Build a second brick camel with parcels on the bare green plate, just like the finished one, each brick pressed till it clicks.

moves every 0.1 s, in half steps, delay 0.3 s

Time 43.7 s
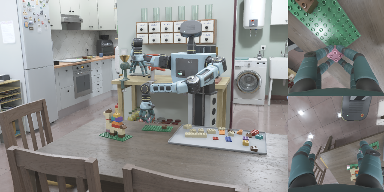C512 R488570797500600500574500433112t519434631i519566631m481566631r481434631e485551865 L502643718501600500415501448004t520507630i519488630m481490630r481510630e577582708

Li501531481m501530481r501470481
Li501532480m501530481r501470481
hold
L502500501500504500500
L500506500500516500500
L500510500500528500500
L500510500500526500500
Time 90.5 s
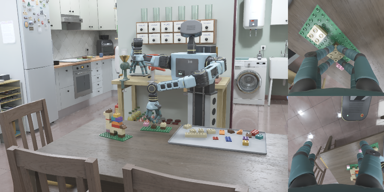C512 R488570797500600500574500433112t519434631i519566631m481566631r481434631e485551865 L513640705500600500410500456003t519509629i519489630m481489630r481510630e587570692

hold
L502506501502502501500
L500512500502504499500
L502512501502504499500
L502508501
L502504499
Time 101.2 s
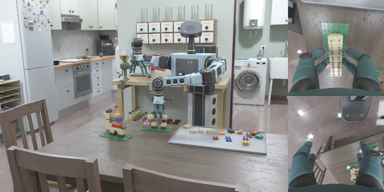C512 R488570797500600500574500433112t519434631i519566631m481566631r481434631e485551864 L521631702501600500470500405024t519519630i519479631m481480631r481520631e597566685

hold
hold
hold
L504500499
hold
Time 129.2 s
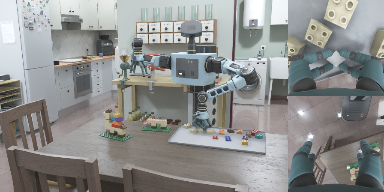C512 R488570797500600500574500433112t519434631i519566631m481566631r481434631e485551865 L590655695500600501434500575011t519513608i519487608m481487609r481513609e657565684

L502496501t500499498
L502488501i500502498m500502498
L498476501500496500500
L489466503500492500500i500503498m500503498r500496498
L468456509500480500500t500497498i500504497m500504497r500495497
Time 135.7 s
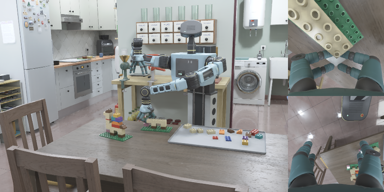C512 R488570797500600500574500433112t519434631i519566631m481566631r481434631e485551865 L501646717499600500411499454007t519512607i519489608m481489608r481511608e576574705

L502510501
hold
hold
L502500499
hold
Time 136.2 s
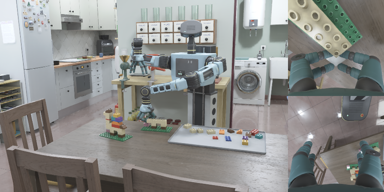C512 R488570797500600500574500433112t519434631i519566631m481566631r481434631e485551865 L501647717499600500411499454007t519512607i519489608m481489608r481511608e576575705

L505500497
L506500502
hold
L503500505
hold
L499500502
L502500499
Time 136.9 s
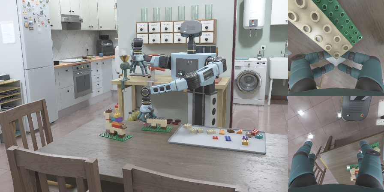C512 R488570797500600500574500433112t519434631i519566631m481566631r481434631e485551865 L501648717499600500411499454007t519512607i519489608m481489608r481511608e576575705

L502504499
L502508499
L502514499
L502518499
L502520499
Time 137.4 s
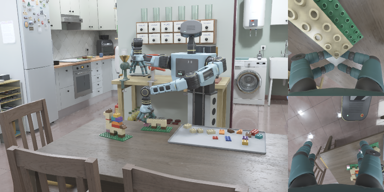C512 R488570797500600500574500433112t519434631i519566631m481566631r481434631e485551865 L501648717499600500411499454007t519512607i519489608m481489608r481511608e576575705

L502522499
hold
L502520499
L502512499
L502502499
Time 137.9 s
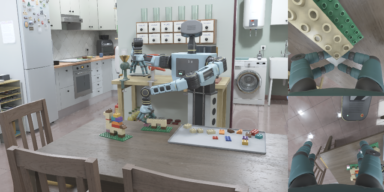C512 R489570798500600500574500433112t519434631i519566631m481566631r481434631e485551864 L501648717498600500411499454007t519512607i519489607m481489607r481511608e575575706

L502500499
hold
hold
hold
L504504501
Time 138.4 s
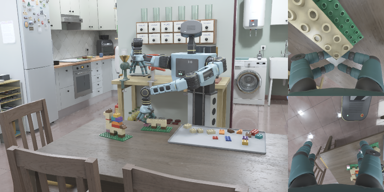C512 R488570797500600500574500433112t519434631i519566631m481566631r481434631e485551864 L501648717499600500411499454007t519512607i519489608m481489607r481511608e576575706

L504508501
L504514501
L504520501
L504524501
L504526499
hold
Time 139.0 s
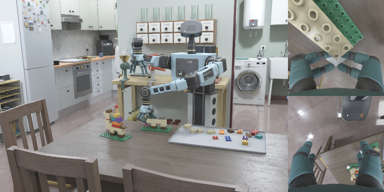C512 R488570797500600500574500433112t519434631i519566631m481566631r481434631e485551865 L501648717498600500411499454007t519512607i519489608m481489607r481511608e576575706

L501502498500500500500
hold
hold
hold
hold
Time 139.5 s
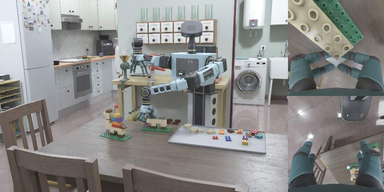C512 R488570798500600500574500433112t519434631i519566631m481566631r481434631e485551864 L501648717498600500411499454007t519512607i519489607m481489607r481512607e576575706

L502498501
L502494501
L501494502
L499496504501500498500
L501500504
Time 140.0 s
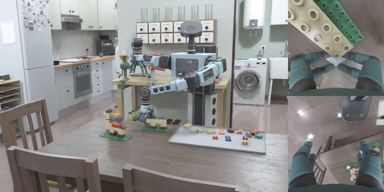C512 R488570797500600500574500433112t519434631i519566631m481566631r481434631e485551864 L501648717498600500411499454007t519512607i519489608m481489607r481512608e576575706

L501504502
hold
L502504501
hold
hold
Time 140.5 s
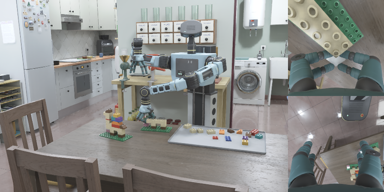C512 R488570797500600500574500433112t519434631i519566631m481566631r481434631e485551865 L500648718499600501411500454007t519512607i519489608m481489608r481511608e575575707

hold
L502504499
hold
L504504499m500519482
L504504501
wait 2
L502506501
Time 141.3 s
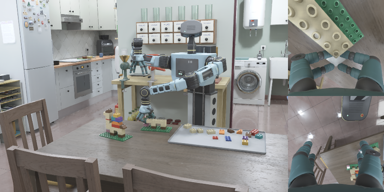C512 R488570797500600500574500433112t519434631i519566631m481566631r481434631e485551865 L500648718499600500411500454007t519512607i519489607m481489608r481512608e575575707

L502510501
L502514501
L502518501
L502522501
L502524501
L502526501
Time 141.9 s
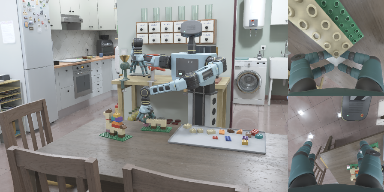C512 R488570797500600500574500433112t519434631i519566631m481566631r481434631e485551865 L500648718499600500411500454007t519512607i519489607m481489607r481512608e575575707

L501502498
hold
L499496498
hold
hold
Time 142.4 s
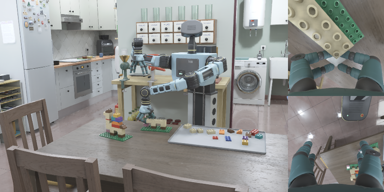C512 R489570798500600500574500433112t519434631i519566631m481566631r481434631e485551865 L500649718499600500411499454007t519512607i519489607m481489607r481512608e574576708

hold
hold
L502498501
L502496501
L504494501
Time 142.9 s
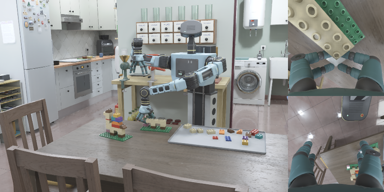C512 R488570797500600500574500433112t519434631i519566631m481566631r481434631e485551865 L500649717499600501411500454007t519512607i519489608m481489608r481512608e574575707

L504492501
hold
hold
hold
hold
hold
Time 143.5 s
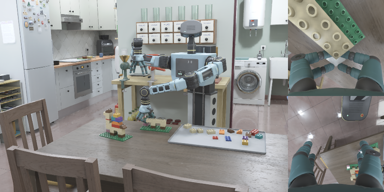C512 R488570797500600500574500433112t519434631i519566631m481566631r481434631e485551865 L500648717499600501411500454007t519512607i519489608m481489608r481512608e575575707

hold
L504498499
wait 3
L504500501
L504504501
L504506501
hold
L502502499
hold
hold
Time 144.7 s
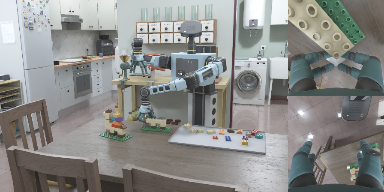C512 R488570797500600500574500433112t519434631i519566631m481566631r481434631e485551865 L500648717499600500411500454007t519512607i519489608m481489608r481512608e575575707

hold
Lt500493495i500510492m500511492r500489492
Lt500500499i500500501m500499500r500499500
Lt500502500i500498500m500498500r500502500
Lt500505500i500495500m500495500r500505500
Lt500510501i500490500m500490500r500510500
Lt500508501i500490500r500510500
Lt500505501i500493501m500494501r500507500
Lt500502501i500497501m500497501r500503501
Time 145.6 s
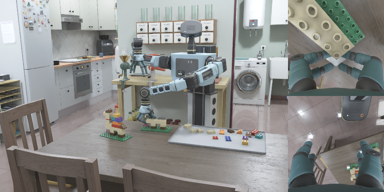C512 R488570797500600500574500433112t519434631i519566631m481566631r481434631e485551865 L500649717499600500411500454012t519515607i519486608m481486608r481514608e575575707

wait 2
L502490501t500503501i500497501m500497501r500502501
L504478501r500502500
L506460500r500502500
L511444499t500501500
L524424497m500499500
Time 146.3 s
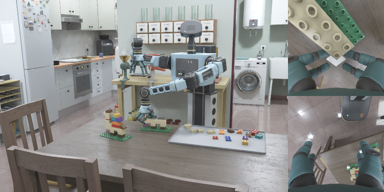C512 R488570797500600500574500433112t519434631i519566631m481566631r481434631e485551865 L500648717499600500411500454030t519523609i519477609m481477609r481523610e575575707

L540410491
L552418486
L555434485
L548458487
L538472492
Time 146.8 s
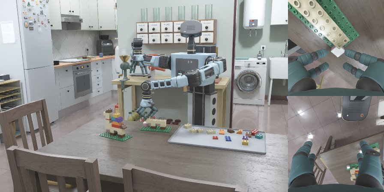C512 R488570797500600500574500433112t519434631i519566631m481566631r481434631e485551865 L504634716499600500411499454033t519525610i519475610m481476610r481524610e580568698

L524486497
hold
hold
hold
hold
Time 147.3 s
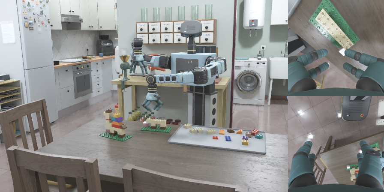C512 R488570797500600500574500433112t519434631i519566631m481566631r481434631e485551865 L512626714499600500411499454033t519525610i519475610m481475610r481524610e586565692

Lt500505507i500495507m500495507r500505507
Lt500517517i500482517m500482517r500518517
Lt500530521i500468521m500468521r500532521
Lt500534514i500468516m500468516r500533516
Lt500523506i500473507m500473507r500527507
Lt500512501
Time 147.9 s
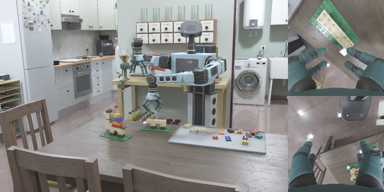C512 R488570797500600500574500433112t519434631i519566631m481566631r481434631e485551865 L512626714499600500411500454064t519541626i519461624m481461624r481539624e586565692

Lt500505500
hold
L504498499t500495500i500506500m500506500r500494500
L509496497501504502500t500488500i500512500m500512500r500488500
L518492495503510503500
L536490490505520504500t500490499i500510499m500510499r500489499
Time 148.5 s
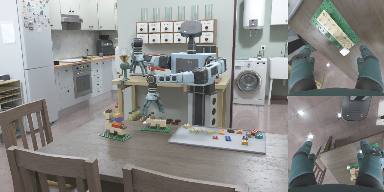C512 R488570797500600500574500433112t519434631i519566631m481566631r481434631e485551865 L512626714499600500411500454112t519566631i519434631m481434631r481566631e586565692

L559490484508530502500t500490499i500510499m500510499r500489499
L596492472512542503500t500489500i500511500m500511500r500489500
L627496465516552503500t500488500i500512500m500512500r500488500
L648498458518556503500t500488500i500512500m500512500r500487500
L654500458516556501500t500488500i500512500m500512500r500488500
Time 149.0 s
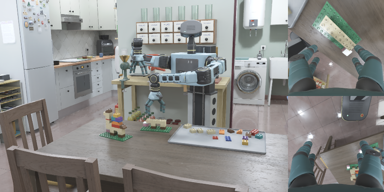C512 R488570797500600500574500433112t519434631i519566631m481566631r481434631e485551865 L519625712498600504406499466082t519549631i519450631m481450631r481549631e596565685

L657502457517554499500t500489500i500512500m500512500r500488500
L656504459516552496500t500495500i500505500m500505500r500495500
L657506457516552494500t500496500i500505500m500505500r500495500
L655506456514552494500t500497499i500505499m500505499r500496499
L655508456514552494500t500490498i500515497m500515497r500485497
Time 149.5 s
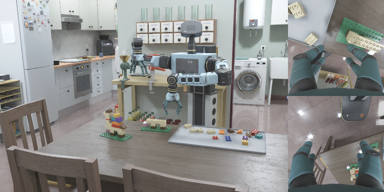C512 R488570797500600500574500433112t519434631i519566631m481566631r481434631e485551865 L550625703499599516400498505049t519531631i519466631m481466631r481533631e628565677

L654508458515550492500t500496499i500505499m500505499r500495499
L654510458515550492500t500502501i500499501m500499501r500502501
L654510460514552489500
L654512458514552489500r500505501
L654514458512554487500m500498500
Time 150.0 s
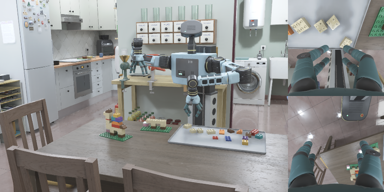C512 R488570797500600500574500433112t519434631i519566631m481566631r481434631e485551865 L579626694509597524408499538031t519524630i519476630m481476630r481523630e650563681

L654518458512556487500i500499500
L649520461511558484500
L631522466511554484500
L606522473508548486500
L572526482505536489500
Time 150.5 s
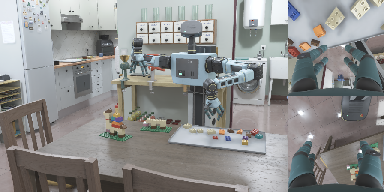C512 R488570797500600500574500433112t519434631i519566631m481566631r481434631e485551865 L612629685525593526429499570041t519529631i519471631m481471631r481529631e670559691

L545528488502526492500
L523524494
L509520498
hold
hold
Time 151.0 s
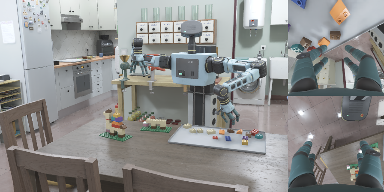C512 R488570797500600500574500433112t519434631i519566631m481566631r481434631e485551865 L633635679541589521456499590041t519529631i519471631m481471631r481529631e676558696

L501500502
hold
hold
hold
hold
hold
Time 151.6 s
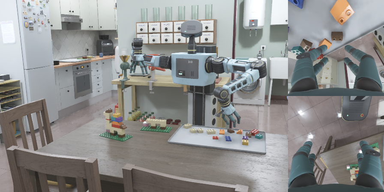C512 R488570797500600500574500433112t519434631i519566631m481566631r481434631e485551865 L634637679542589520457500590041t519529631i519471631m481471631r481529631e676558696

L499500502
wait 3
L497512503501502498500
L493526502
L495538503
L498540501
L499534502
L499524502
hold
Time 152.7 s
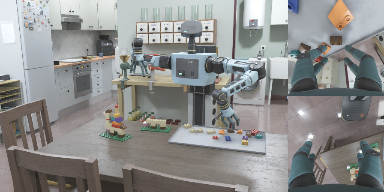C512 R488570797500600500574500433112t519434631i519566631m481566631r481434631e485551865 L633643679543588520458500591041t519529631i519471631m481471631r481529631e673560693

hold
L502500501
hold
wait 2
Lt500488500i500512500m500512500r500488500
hold
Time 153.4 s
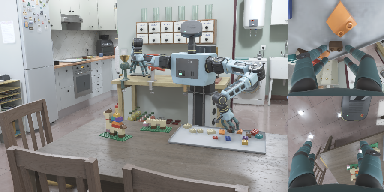C512 R488570797500600500574500433112t519434631i519566631m481566631r481434631e485551865 L633646679543588520458500591041t519529631i519471631m481471631r481529631e672561693

Lt500487500i500513500m500512500r500488500
Lt500498499i500502499m500509500r500491500
Lt500487495i500520492m500515494r500485494
Lt500476488i500537480m500528483r500472483
Lt500469482i500546469m500535473r500464473
Lt500470483i500545470m500527479r500473479
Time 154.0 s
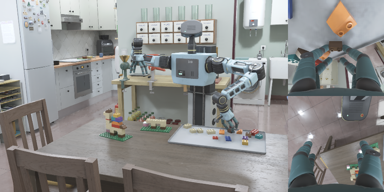C512 R488570797500600500574500433112t519434631i519566631m481566631r481434631e485551865 L633646679543588520458500591028t519521632i519477633m481483631r481517631e672561693

L499494502t500469484i500547469m500527481r500473481
L499482502m500526481
L493466502500502500500
L482448505500506500500
L455438510500514500500
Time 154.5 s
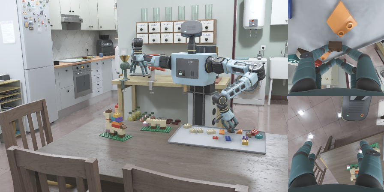C512 R488570797500600500574500433112t519434631i519566631m481566631r481434631e485551865 L633646679543588520458500591024t519518630i519478632m481495625r481505626e672561693

L420432518500522500500
L387436523501528498500e428514447
L367444525501530498500e402518438
L360454527501530498500e379518437
L358464529500528500500e372518445
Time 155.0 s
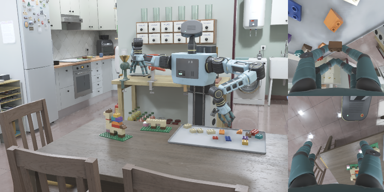C512 R488570797500600500574500433112t519434631i519566631m481566631r481434631e485551864 L624634681544589516466500594024t519518630i519478632m481495626r481505626e668561689

L355472530499528502500e357504454
L355476530501528502500e348480463
L355480530501528502500e340456476
L354482528500528500500e340448492
Re500500500 L354486528499528502500e338448511
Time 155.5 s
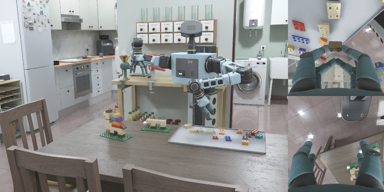C512 R488570797500600500574500433112t519434631i519566631m481566631r481434631e485551865 L593625686547588506488500599024t519518630i519478632m481495626r481505626e639563678

L354488528499528502500e341462528
L354494528499528502500e354478542
L354498530499530504500
L364504529499530504500
L382510526499530504500
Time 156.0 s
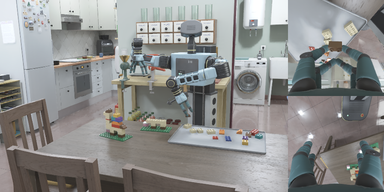C512 R488570797500600500574500433112t519434631i519566631m481566631r481434631e485551865 L562622692548588496508500600024t519518630i519478632m481495626r481505626e605554681

L411520518501524502500
L445530511501518502500
L472532504
L489528501
L498518499
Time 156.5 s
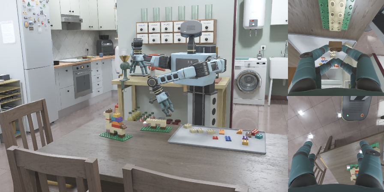C512 R488570797500600500574500433112t519434631i519566631m481566631r481434631e485551865 L536624698546588487528499596024t519518630i519478632m481495626r481505626e583557693

hold
hold
Lt500470485i500547468
hold
hold
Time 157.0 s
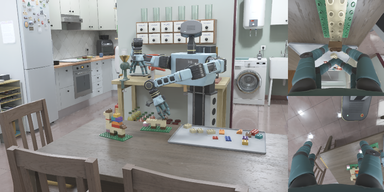C512 R488570797500600500574500433112t519434631i519566631m481566631r481434631e485551865 L533628698545588486531499595024t519518630i519478632m481495626r481505626e582559695

hold
hold
L504500499
hold
hold
L504498499
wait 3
L501502502496504501500
L503506505494506500500
